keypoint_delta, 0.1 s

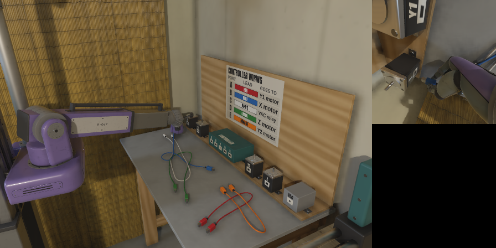R -68 665 1577, -5 5 100, 3 100 -5, 0, tips 16 39 121, 16 62 122, 7 33 70, -8 29 64, -17 30 56. Base. Camera 716, -2 39 92, 100 4 0

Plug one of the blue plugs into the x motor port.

R502501500501496501501505501t501510496i502491498m500500499r500501500l501501500 B500500500
